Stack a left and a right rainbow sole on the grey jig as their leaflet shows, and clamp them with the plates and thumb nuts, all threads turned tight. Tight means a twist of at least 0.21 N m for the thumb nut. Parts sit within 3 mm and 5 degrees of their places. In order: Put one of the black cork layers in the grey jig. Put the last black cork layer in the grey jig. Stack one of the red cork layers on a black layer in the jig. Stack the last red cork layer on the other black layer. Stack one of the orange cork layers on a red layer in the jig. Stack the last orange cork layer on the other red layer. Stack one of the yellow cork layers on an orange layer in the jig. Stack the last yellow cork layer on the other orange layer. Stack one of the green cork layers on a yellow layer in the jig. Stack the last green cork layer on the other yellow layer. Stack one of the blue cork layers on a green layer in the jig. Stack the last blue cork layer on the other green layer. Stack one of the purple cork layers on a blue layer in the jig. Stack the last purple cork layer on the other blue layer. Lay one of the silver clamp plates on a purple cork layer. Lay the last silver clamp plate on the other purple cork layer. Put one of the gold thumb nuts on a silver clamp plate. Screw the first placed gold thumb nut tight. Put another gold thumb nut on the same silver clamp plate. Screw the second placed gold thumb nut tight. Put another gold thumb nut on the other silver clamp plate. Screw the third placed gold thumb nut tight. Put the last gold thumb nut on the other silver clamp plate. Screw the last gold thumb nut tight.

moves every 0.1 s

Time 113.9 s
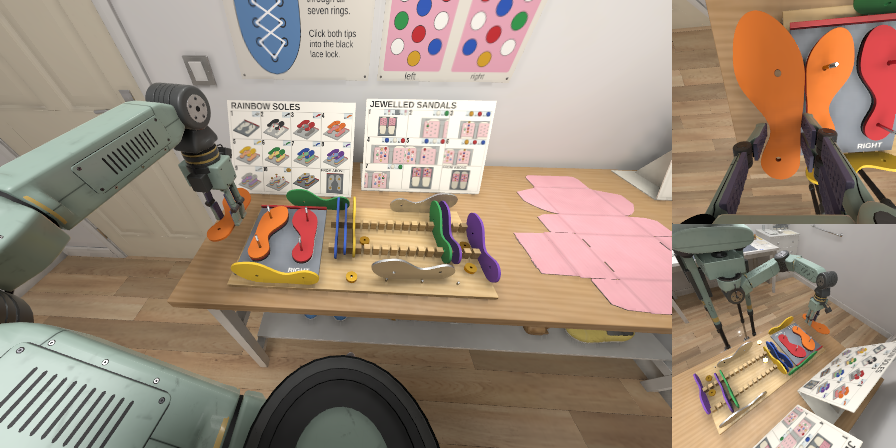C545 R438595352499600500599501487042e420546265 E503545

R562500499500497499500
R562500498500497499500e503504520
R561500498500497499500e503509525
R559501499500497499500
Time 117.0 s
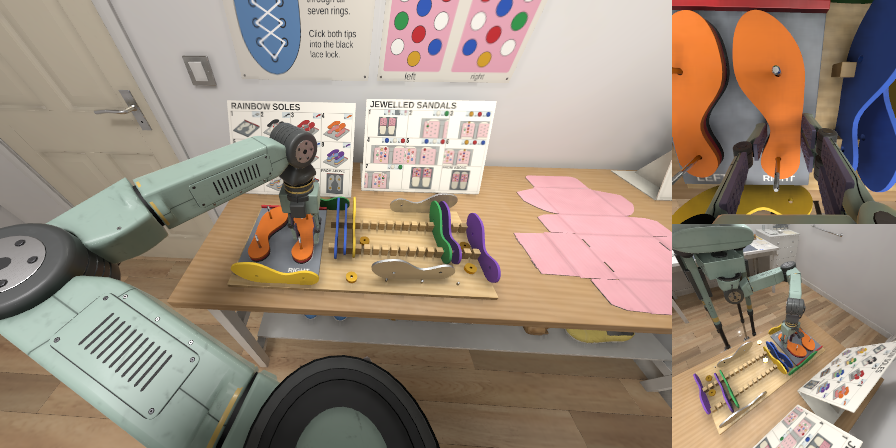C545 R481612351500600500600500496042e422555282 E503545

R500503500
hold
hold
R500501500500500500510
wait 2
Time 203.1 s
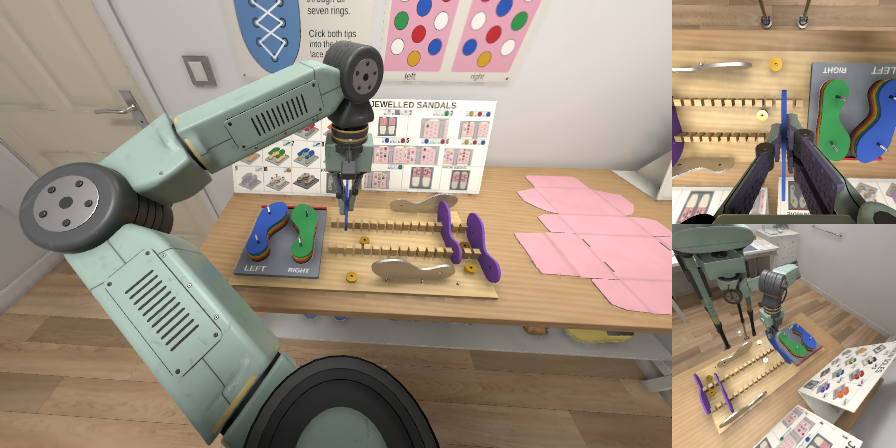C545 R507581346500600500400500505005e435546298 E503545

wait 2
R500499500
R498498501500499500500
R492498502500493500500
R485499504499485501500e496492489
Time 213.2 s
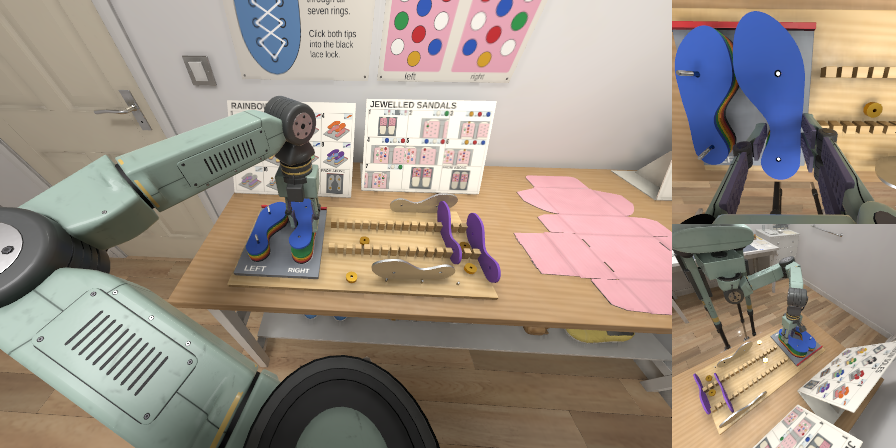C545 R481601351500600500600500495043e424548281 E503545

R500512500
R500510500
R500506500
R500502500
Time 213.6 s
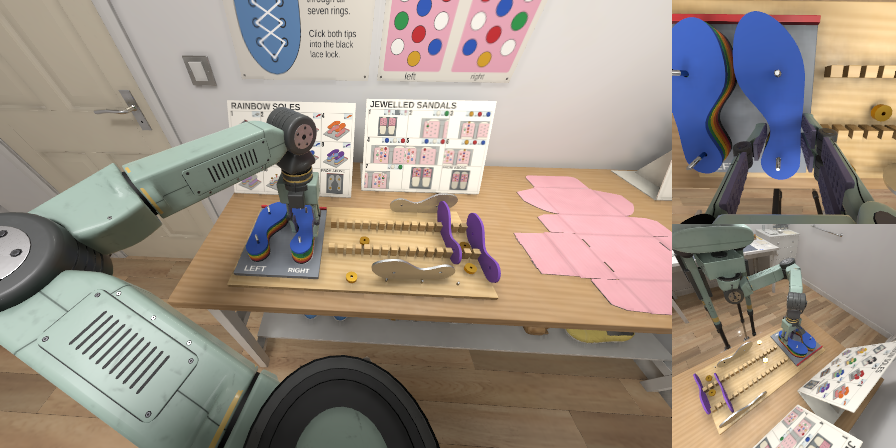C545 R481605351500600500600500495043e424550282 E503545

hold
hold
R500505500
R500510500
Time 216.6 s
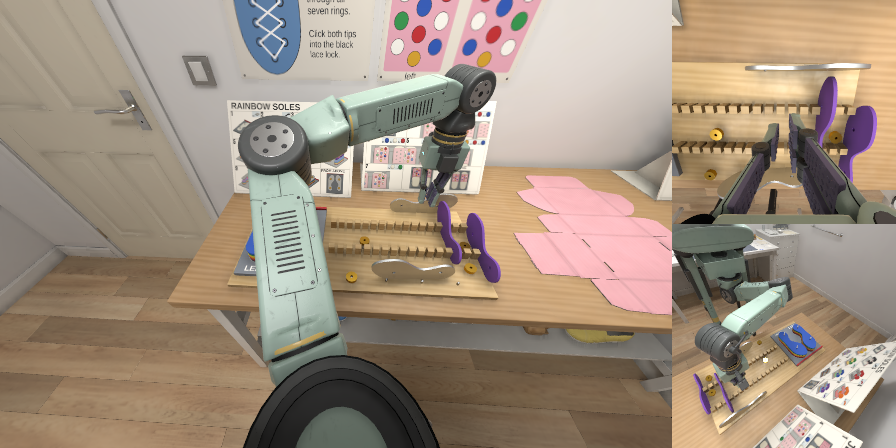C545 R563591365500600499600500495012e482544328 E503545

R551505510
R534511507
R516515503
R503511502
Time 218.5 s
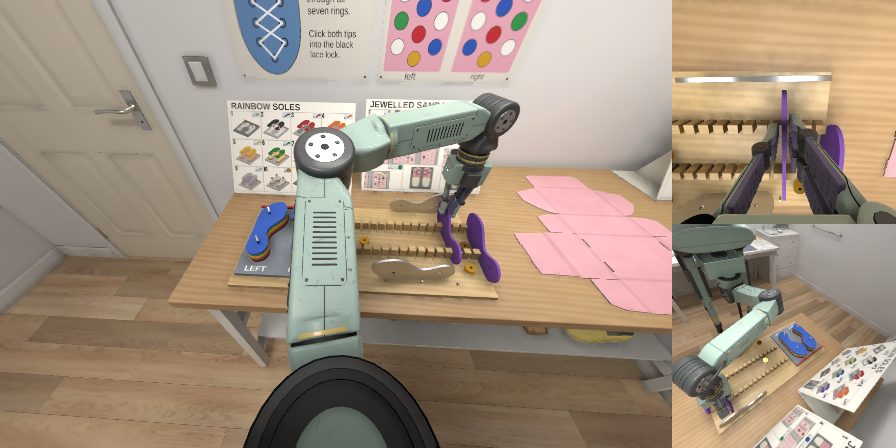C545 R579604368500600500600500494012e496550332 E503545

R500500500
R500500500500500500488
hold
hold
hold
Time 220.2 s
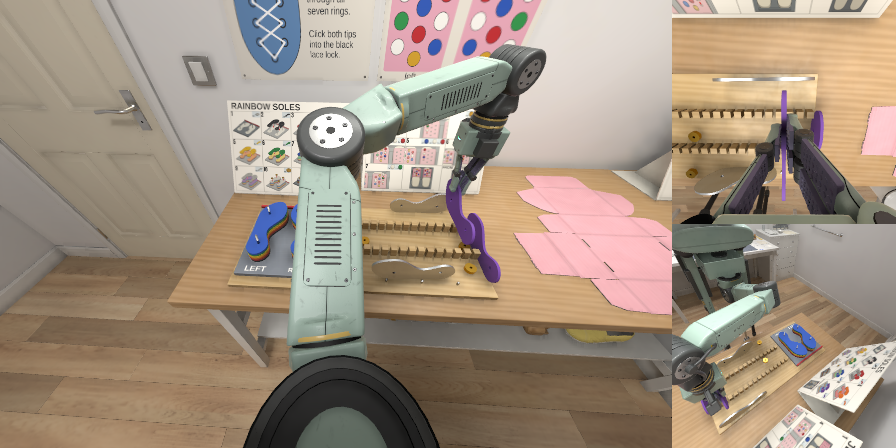C545 R578584368500600500600500494005e499542329 E503545

R500492500
R500498500
hold
hold
R500498500
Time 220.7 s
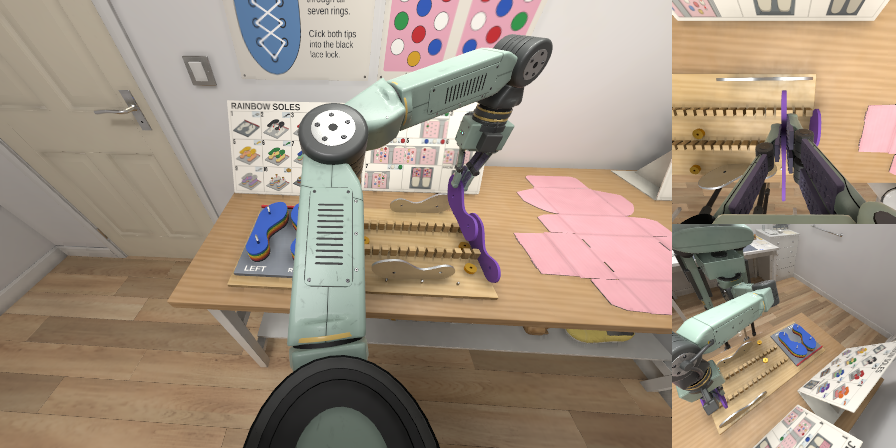C545 R578581368500600500600500494005e500541329 E503545

R498497500
R489498500
R476500501500500501500
R459500502
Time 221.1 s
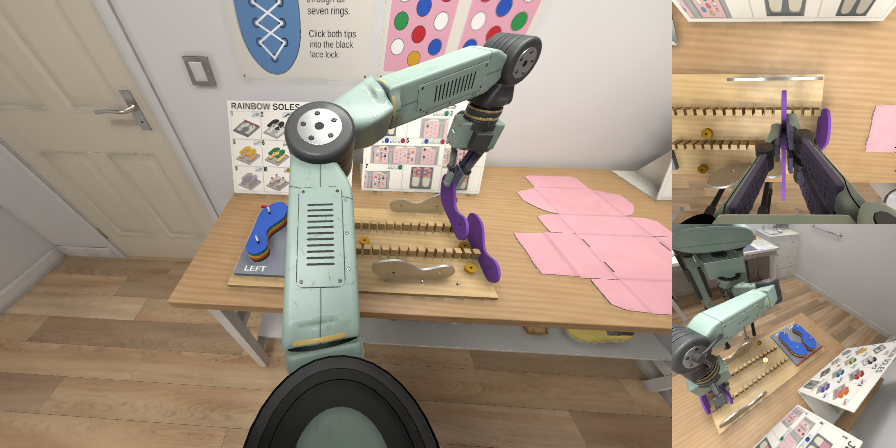C545 R571581368499600501600501494005e496540328 E503545

R447500501499499502500
R439499501499499503500
R436500501499500504500e453501487
R434500501500500504500e453502484
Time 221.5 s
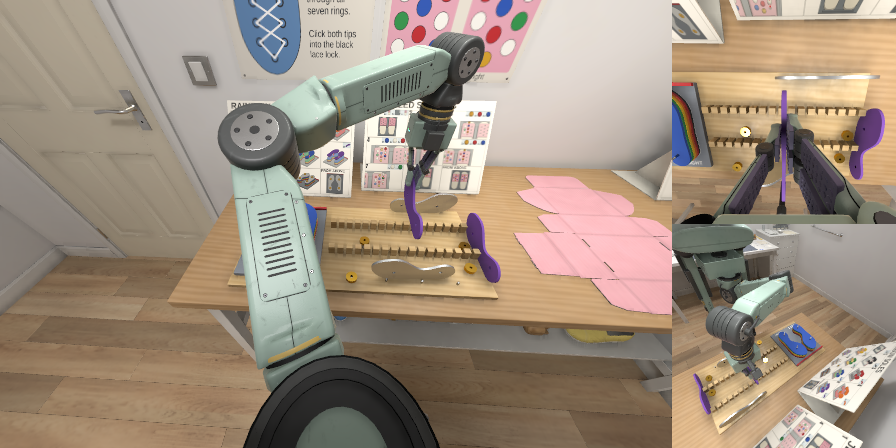C545 R545581369496600501600505495005e476539324 E503545

R433500501500500504500
R434499501499500504500
R433500501499500504500
R433500501
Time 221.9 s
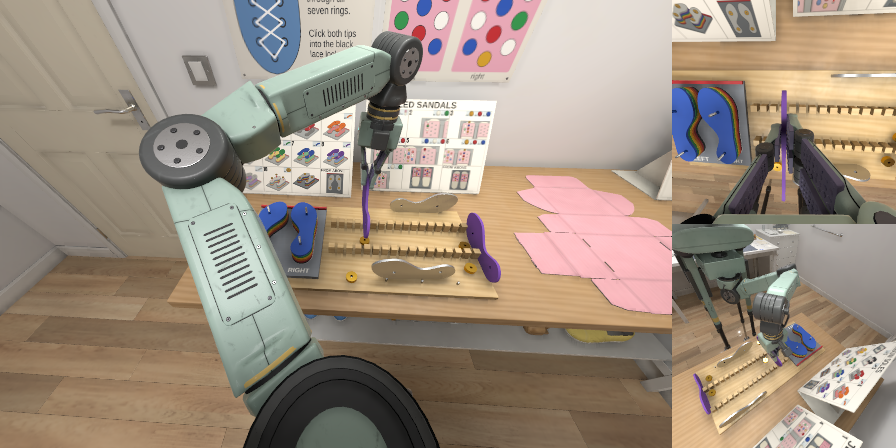C545 R517581369491600501599509495005e457539314 E503545

R434500501500500503500
R435500501500500504500
R435500501500500504500
R435500501499500504500
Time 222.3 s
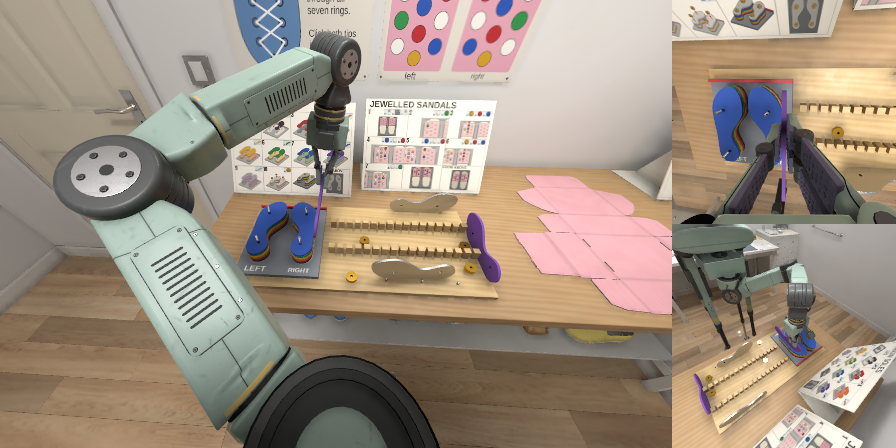C545 R489581370487599501599513495005e442541303 E503545

R434500501500500504500
R434500501500500504500
R435500501500500503500
R434500501500500503500
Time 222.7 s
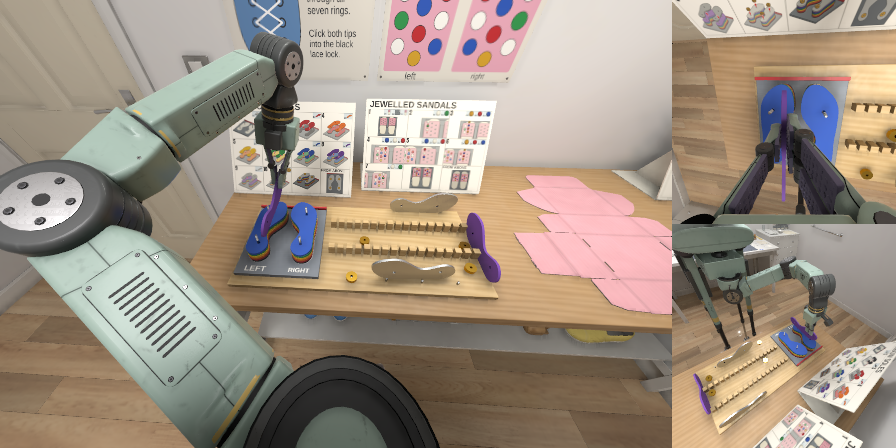C545 R461581370482598500598518494005e433542293 E503545

R434500501500500504500
R435500501500500504500
R435500501501500504500e489507487
R435502502501499504500
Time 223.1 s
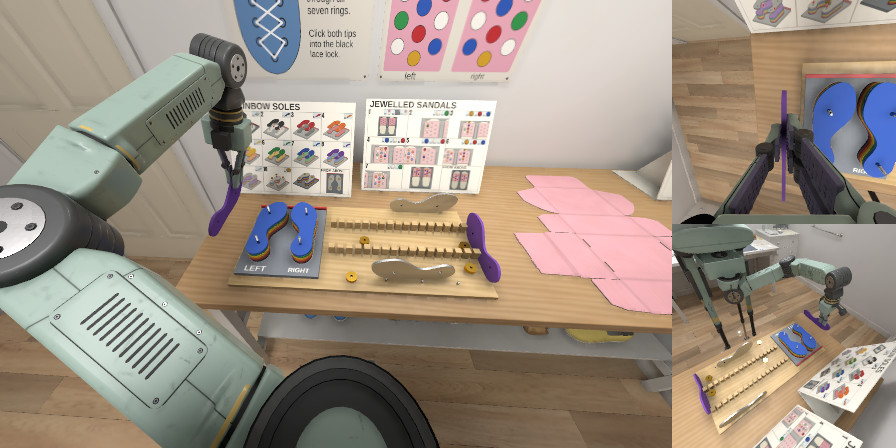C545 R436581370478598501597522494005e428545286 E503545

R438506502501500504500
R453522501
R470539501500500502500
R487550501
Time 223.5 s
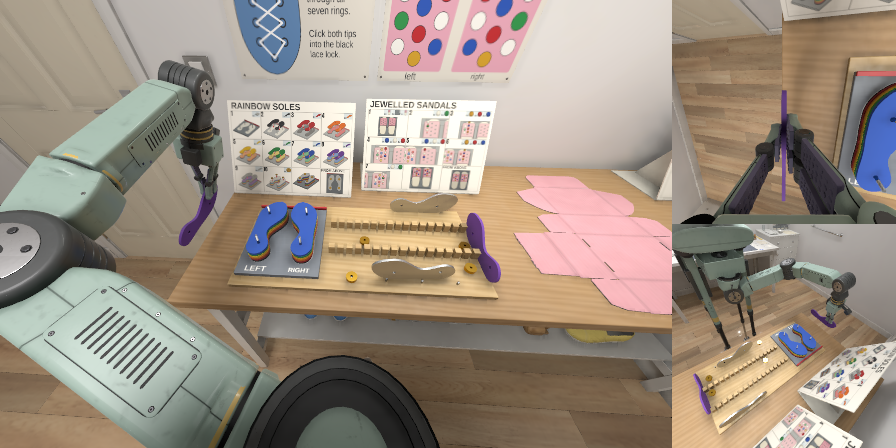C545 R415592371475597501597525495005e424550283 E503545

R497550501
R501538500
R501527500501500500530
R500513500
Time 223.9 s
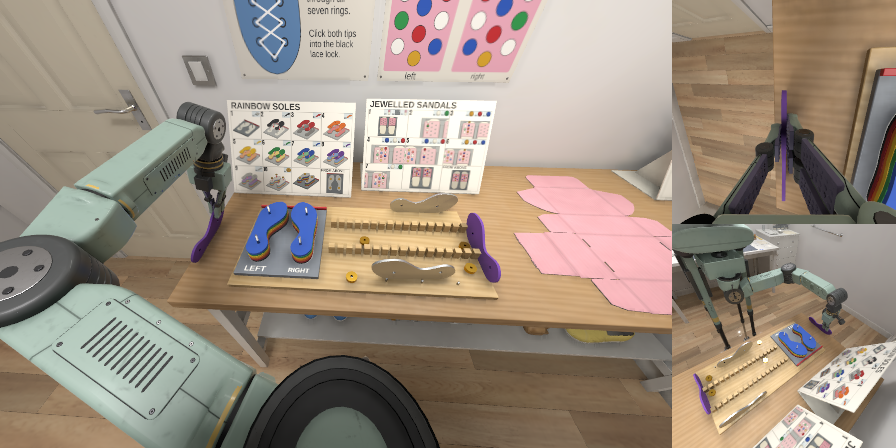C545 R415607371474597501596526495007e421558281 E503545

hold
hold
hold
hold
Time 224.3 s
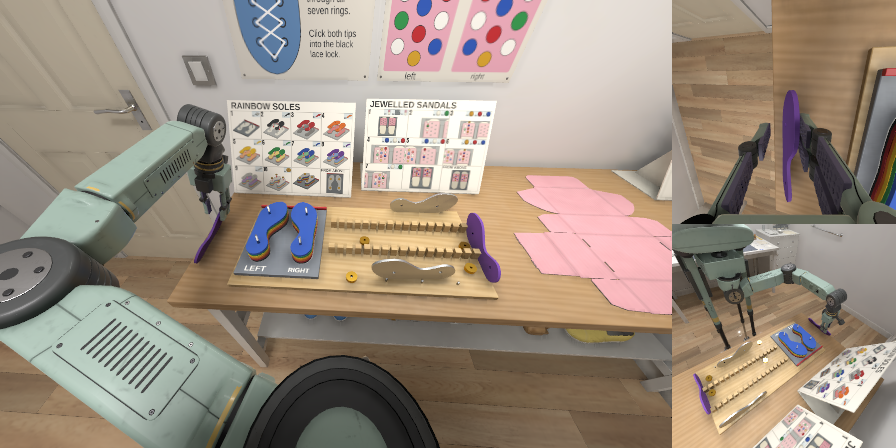C545 R415608371474597501597526495036e420558281 E503545

hold
hold
R501501500500500499528
R505507500500500495500
R510515499499500491500
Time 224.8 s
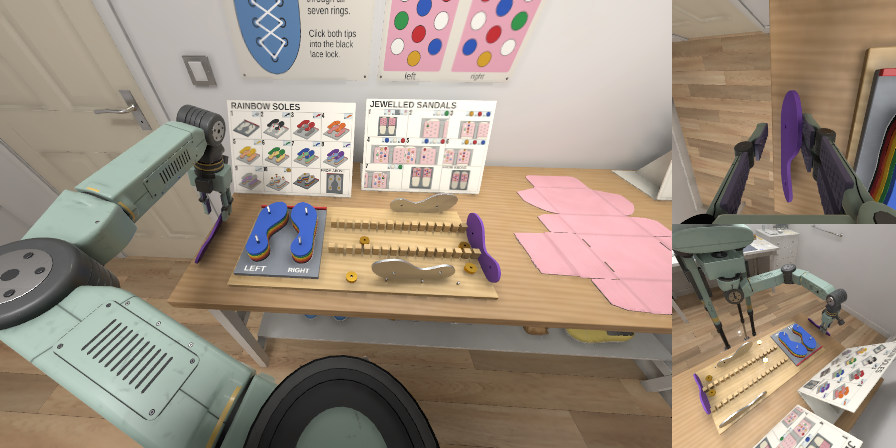C545 R416609371477597501597523495044e420560281 E503545

R514521499499500487500
R515523497499500485500
R508518489499498487500
R499511478500496491500
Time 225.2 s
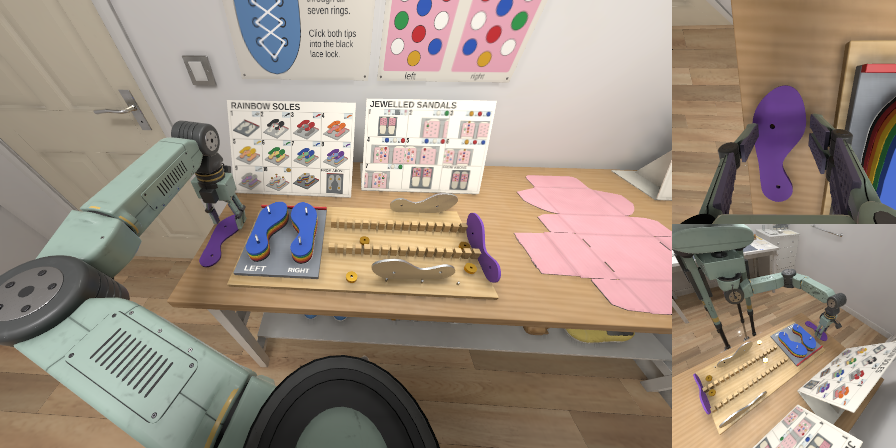C545 R421617369496600500600504496064e418567279 E503545

R491503468500494495500
R486498464500493498500
R487497468500494500500
R491498478500495500500
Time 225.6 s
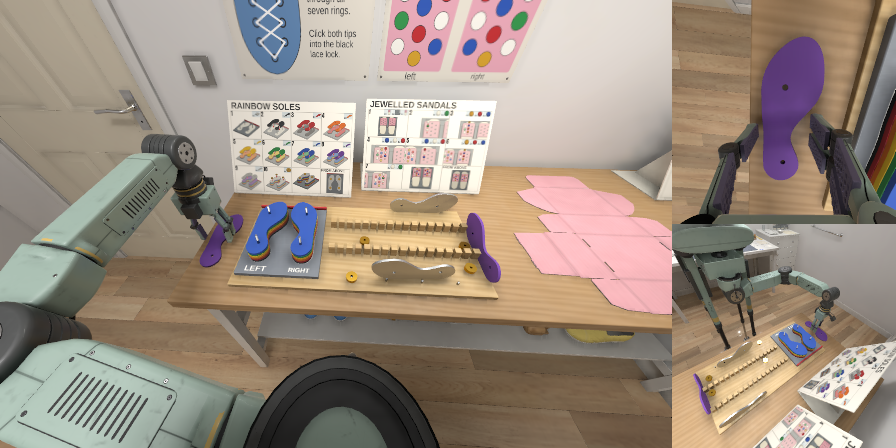C545 R416617355500600501600500505064e414568266 E503545

R495499489
hold
hold
R500500500
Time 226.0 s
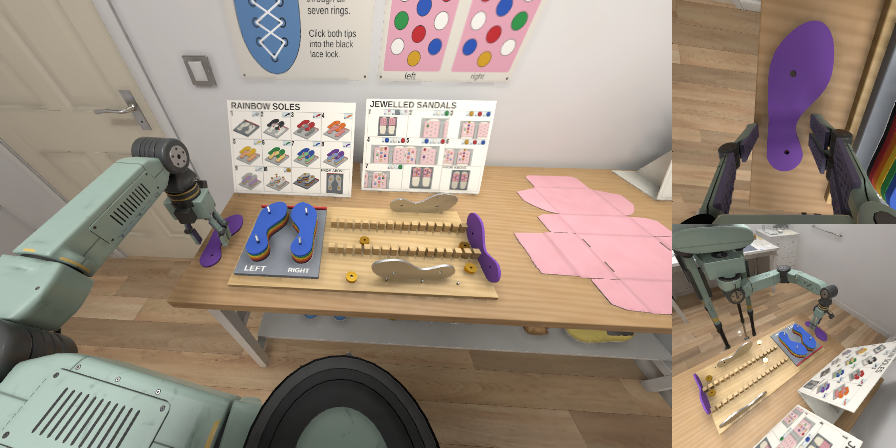C545 R415617352500600500600500507064e413568263 E503545

hold
hold
R501504499500503500500
R502508498500506500500
R502510499
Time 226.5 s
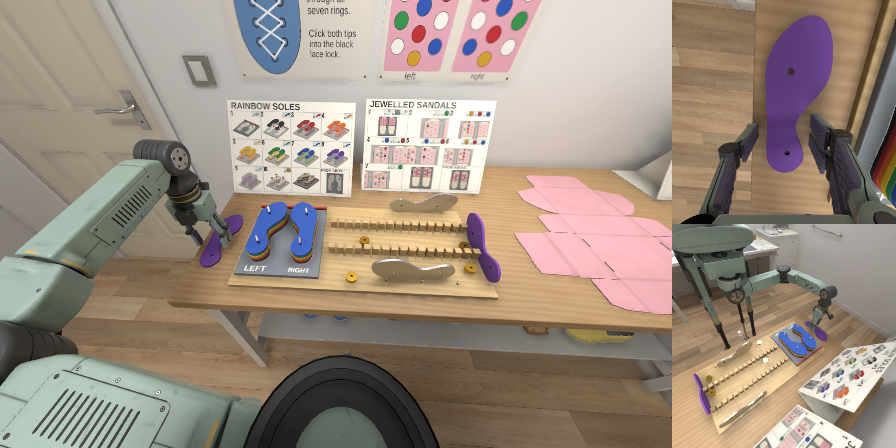C545 R415619352500600500600500503064e413569262 E503545

R501509500
hold
hold
hold
R500500500500500500460
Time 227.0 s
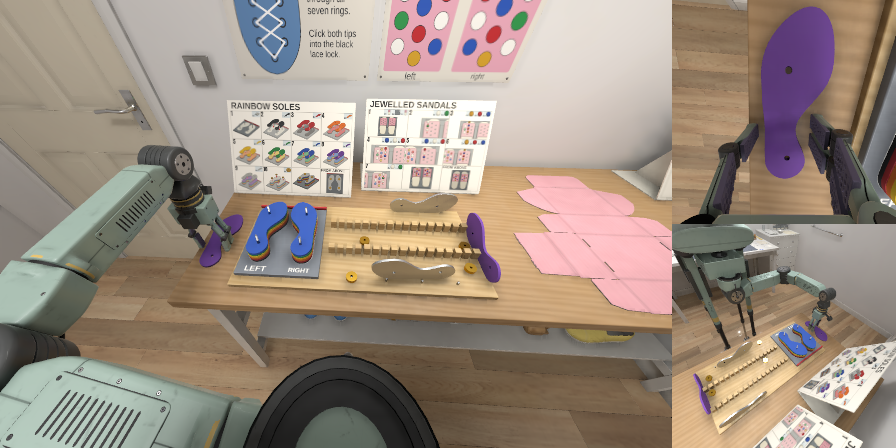C545 R416621352500600500600500502064e413570262 E503545

R500500500500500500460
R500500500500500500460
R500500500500500500460
R500501500500500500490
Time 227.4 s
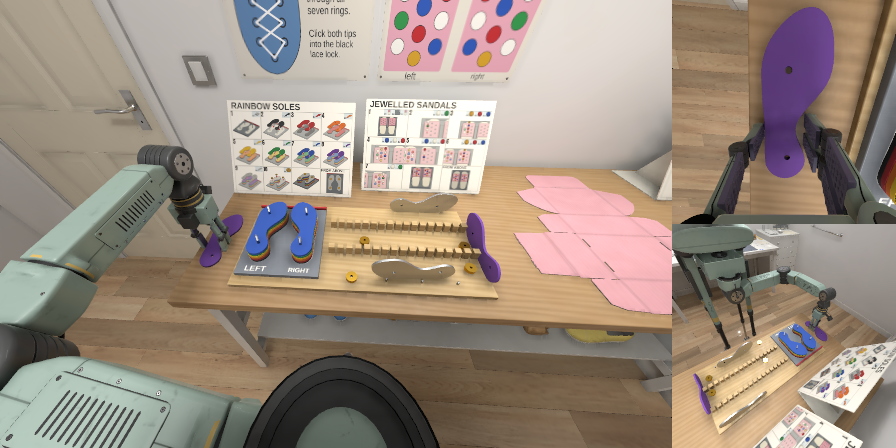C545 R416621352500600500600500502047e413570262 E503545

R500501500500500500490
R500501500500500500490
R500501500500500500490
hold
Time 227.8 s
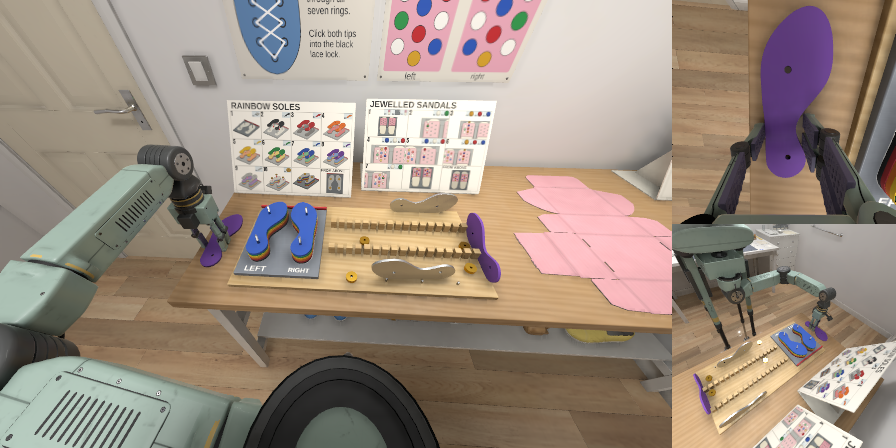C545 R416621352500600500600500502046e413570262 E503545

hold
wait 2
R500491500
R500479500
R500461500
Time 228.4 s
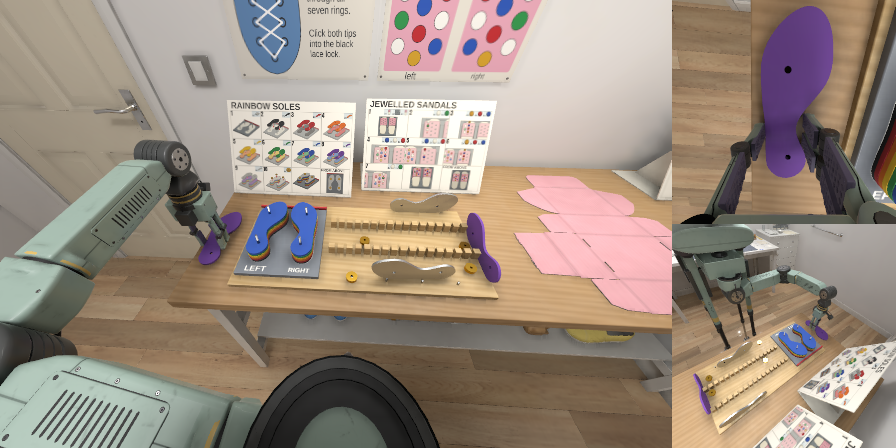C545 R416617352500600500600500502046e413568262 E503545

R502450500499501500500e507466504
R515450501e509463504
R530459501500502500500e508472504
R546477500500503500500
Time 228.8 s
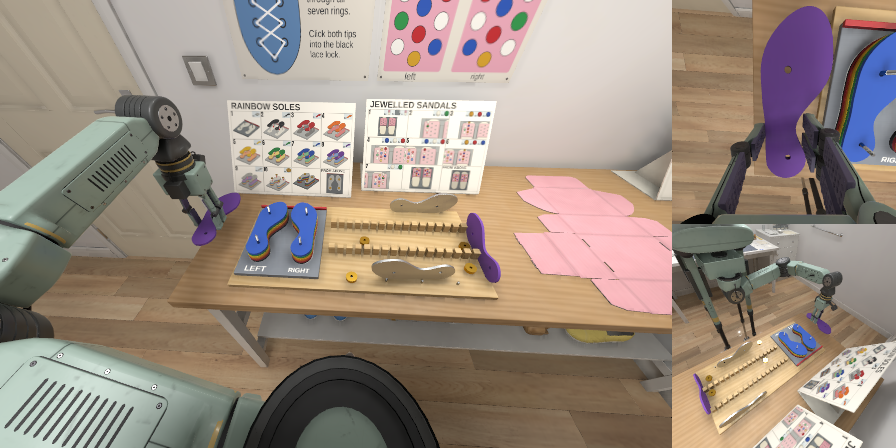C545 R422597352500600500600500500046e416555264 E503545

R556492500500503500500
R558500501500503499500
R554501500500503499500
R538506500
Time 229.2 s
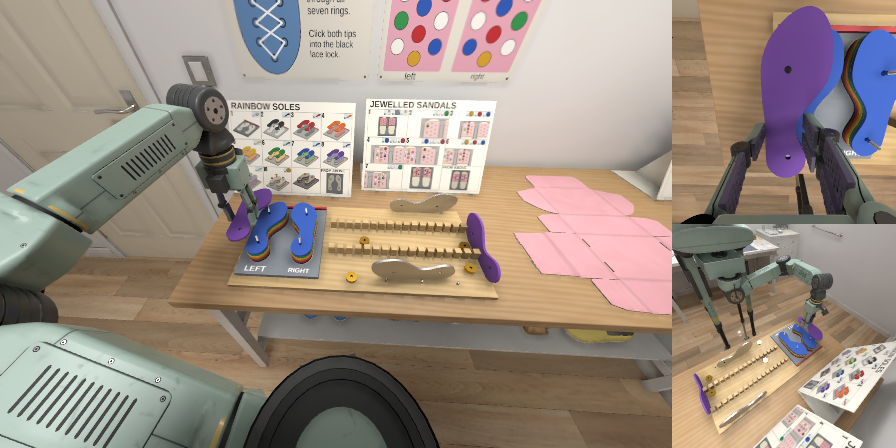C545 R445595352499600500600501496046e418551267 E503545

R522510500
R507508500
hold
hold
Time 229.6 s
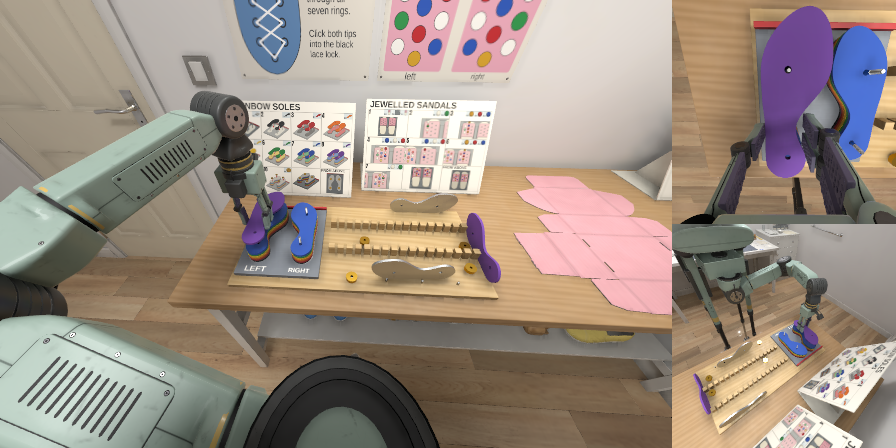C545 R451598352500600500600500495046e418552269 E503545

R500504500500502500500
R500508500
R500511500
R500512500500501500500
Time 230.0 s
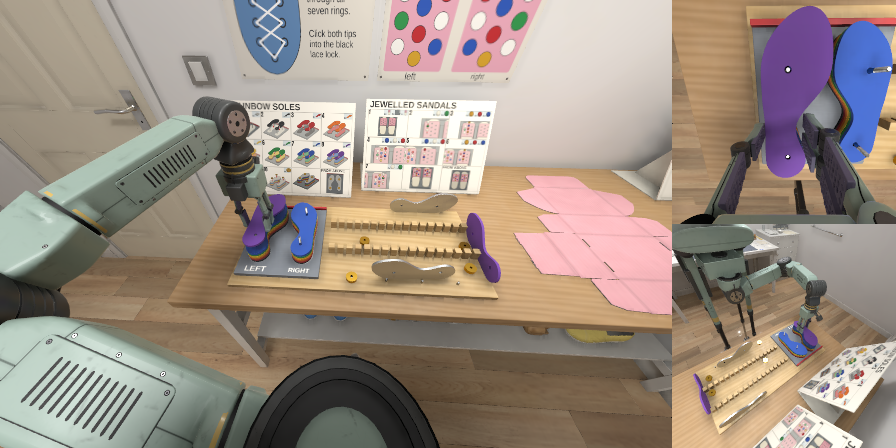C545 R451601352500600500600500493046e418554269 E503545

R500512500
R500511500
hold
R500502500
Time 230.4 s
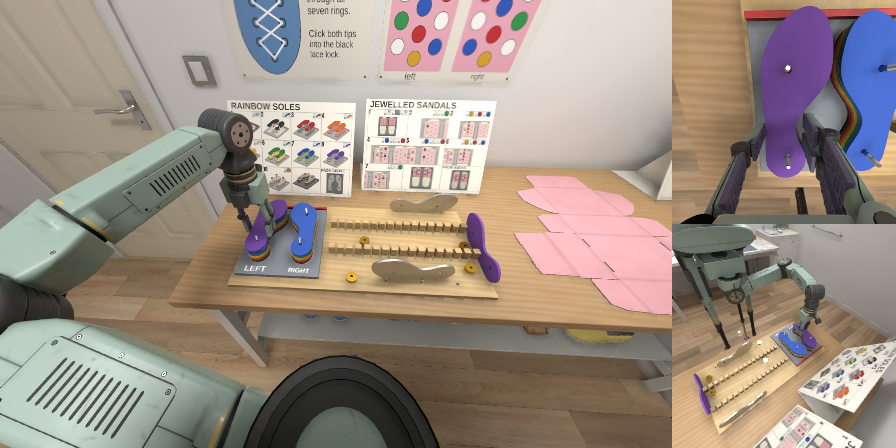C545 R451605352500600500600500493046e417555269 E503545

hold
hold
R500502500
R500504500
R500504500
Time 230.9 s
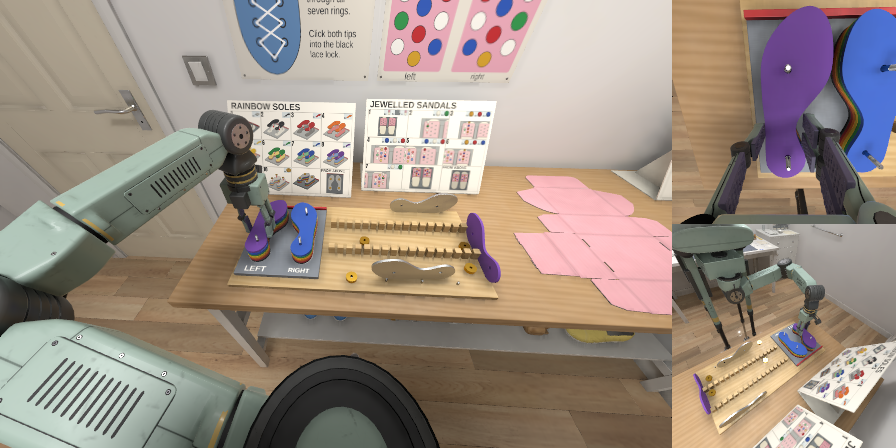C545 R451606352500600500600500493046e417556269 E503545

hold
hold
R500502499500500500510
hold
hold
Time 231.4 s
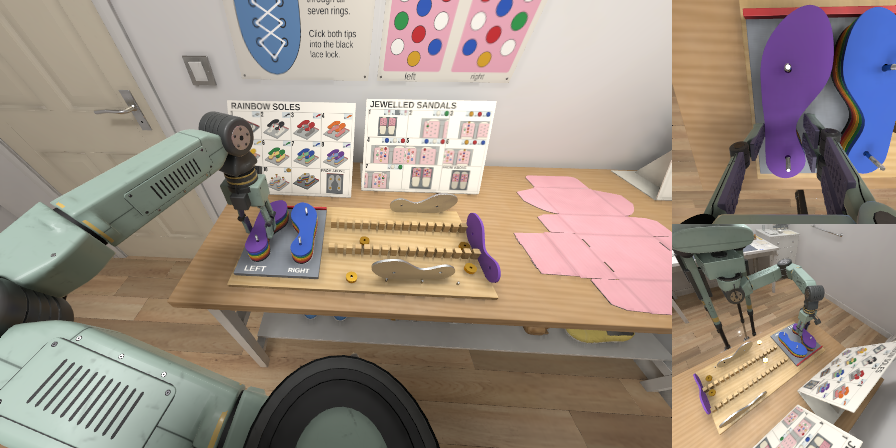C545 R451606352500600500600500493050e417556269 E503545

hold
hold
hold
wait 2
R500489500
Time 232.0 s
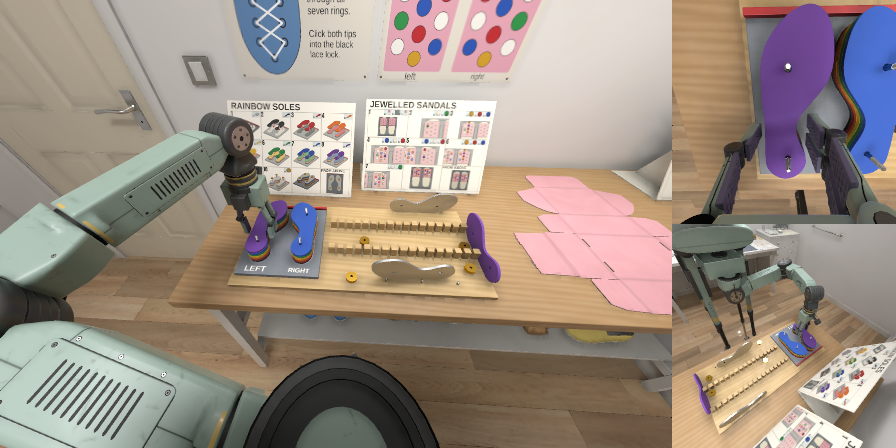C545 R451606352500600500600500493056e417556269 E503545

R502477501500500500460
R512466501500500500460
R525463501500500500460
R543475501500500500462
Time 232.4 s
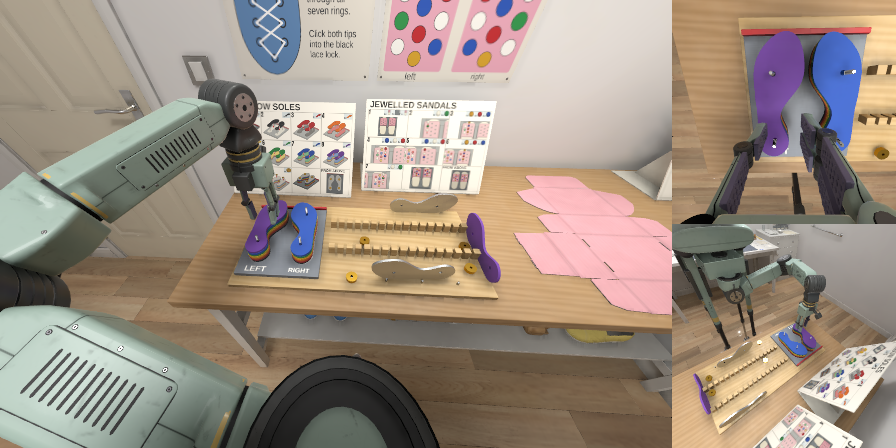C545 R458592352500600501600500493038e420549271 E503545

R557491501
R564499502
R567500502
R565500501
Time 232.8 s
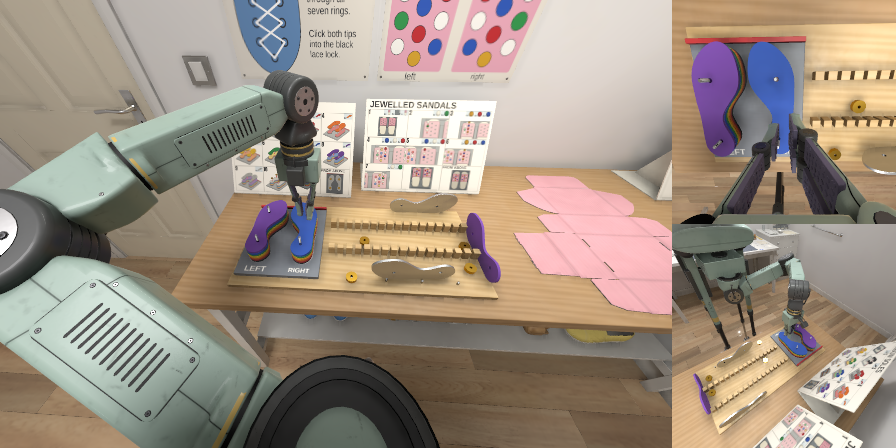C545 R485591353499600500600501493012e427543283 E503545

R565501501500499499500e521504541
R565501502e524508544
R566501502e532499542
R565499501e536497540
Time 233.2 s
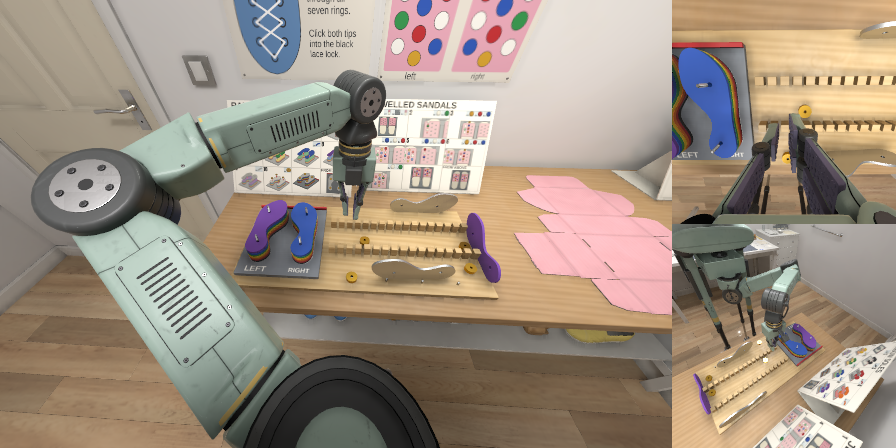C545 R513591353500600500600500494012e438543300 E503545

R564499501e538506542
R563501502e542504539
R566501502e547498534
R566499501
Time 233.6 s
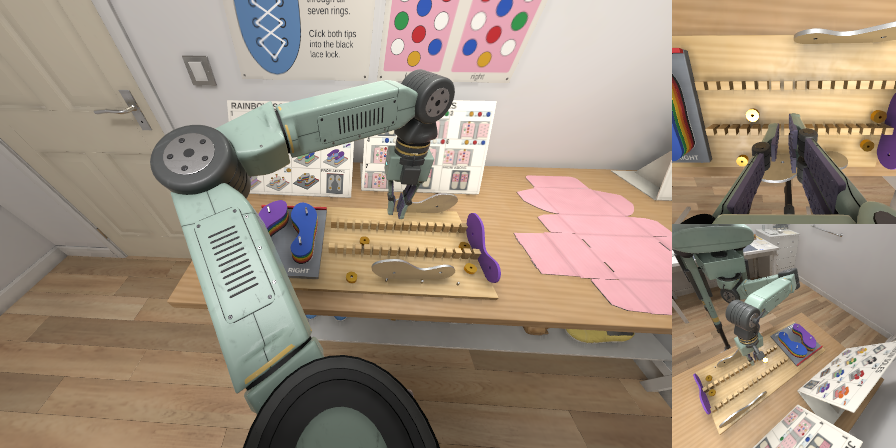C545 R541591354500600500600500494012e457543317 E503545

R564499501
R565500502e555507527
R565500502e557514526
R564501502500499499500
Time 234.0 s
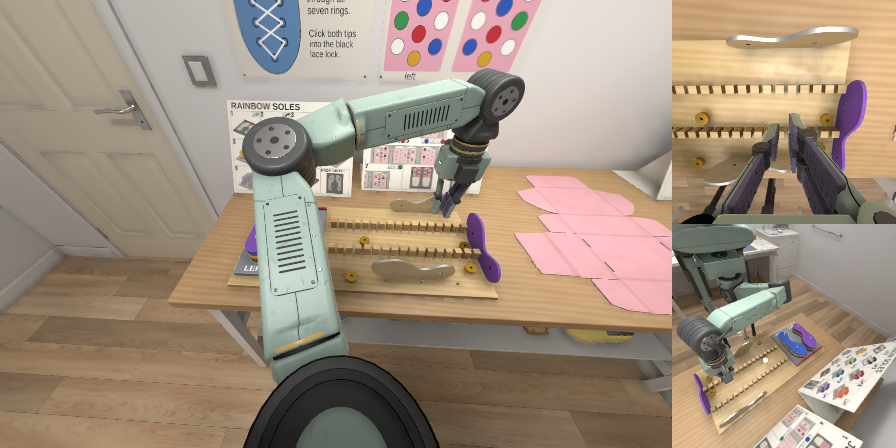C545 R569591354500600499600500494012e481545328 E503545

R564500502
R560502502
R553505502
R537511502
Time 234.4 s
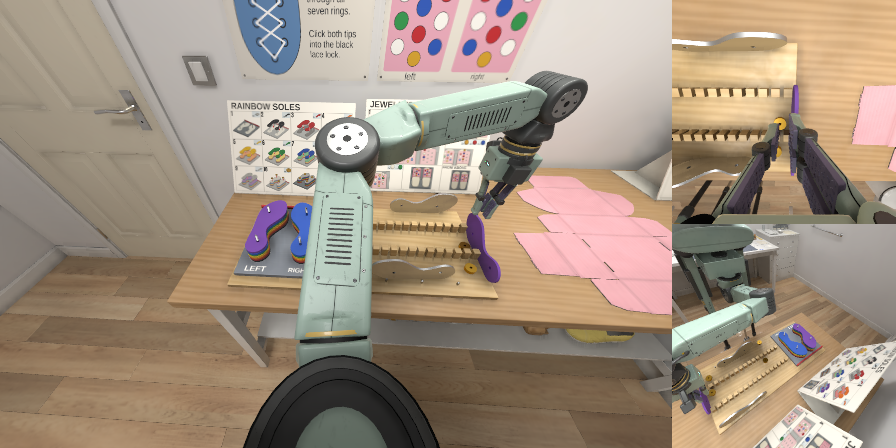C545 R593593355500600499600500494012e505546331 E503545

R517515502
R504511502
R500504501
hold
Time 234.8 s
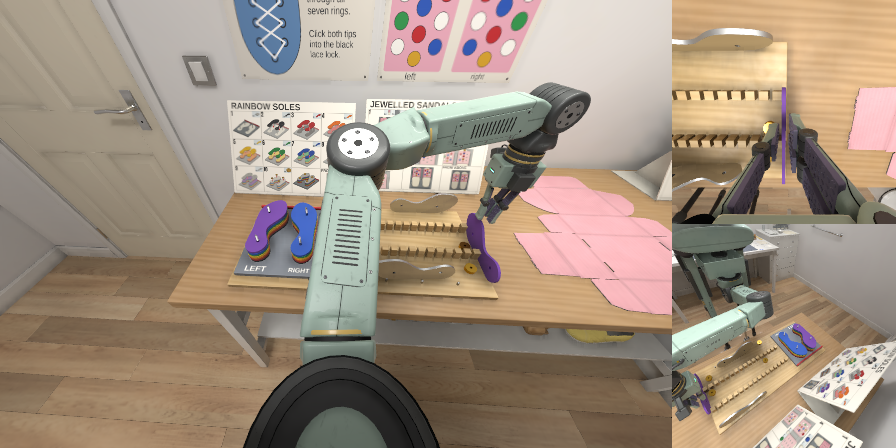C545 R596596355500600500600500494012e509548331 E503545

hold
hold
hold
R500504500
R500508500500500501500
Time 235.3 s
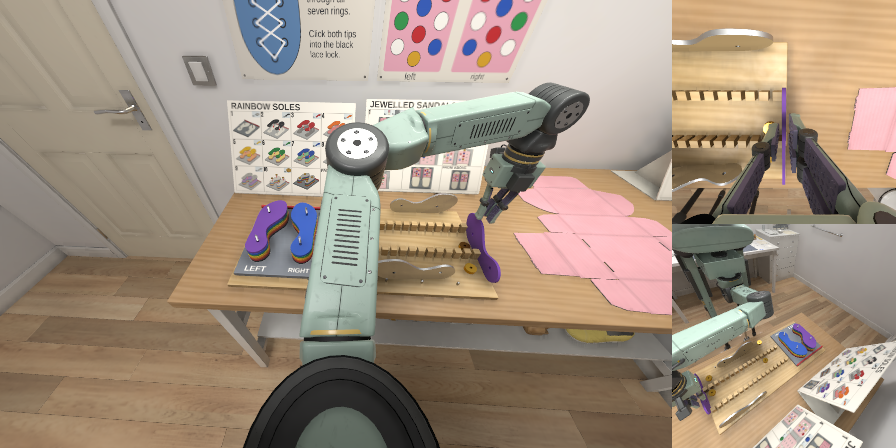C545 R595597355500600500600500494012e509548332 E503545

R500512500
R500514500
R499513500
R499511500
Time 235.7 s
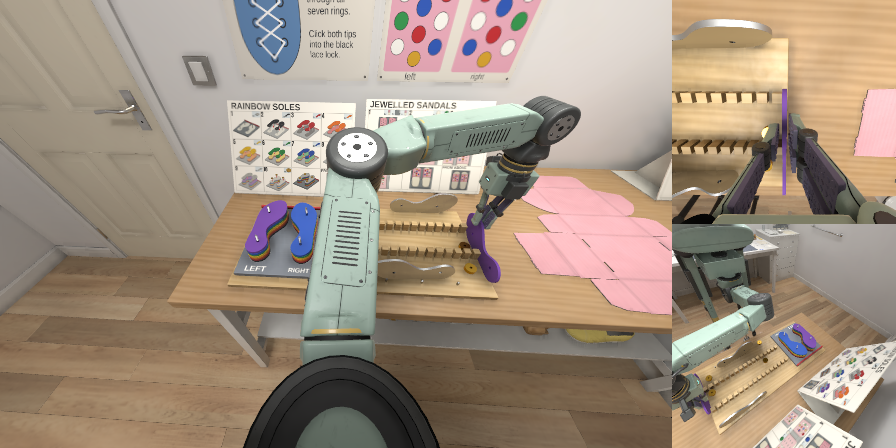C545 R595602355500600500600500494012e509551332 E503545

R500506500
hold
hold
R500500500500500500488
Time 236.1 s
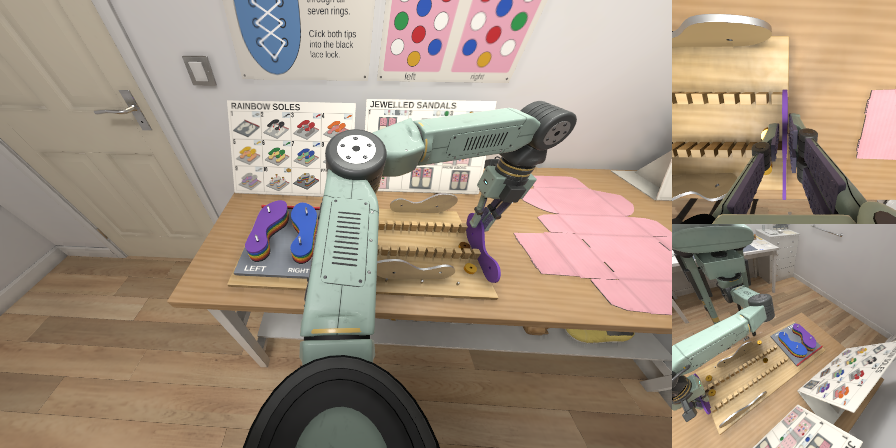C545 R595604355500600500600500495012e509551333 E503545

hold
hold
hold
hold
